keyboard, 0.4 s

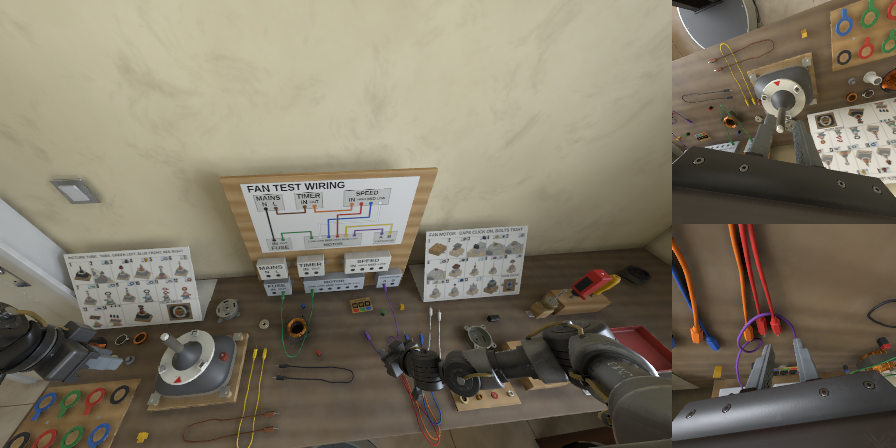R 171 824 280, -29 82 49, -86 0 -51, 28. L -469 513 158, 9 98 18, -91 1 41, 28. Base. Camera 865, 0 67 75, 100 0 0

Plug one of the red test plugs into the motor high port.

R> d2 r18 s3
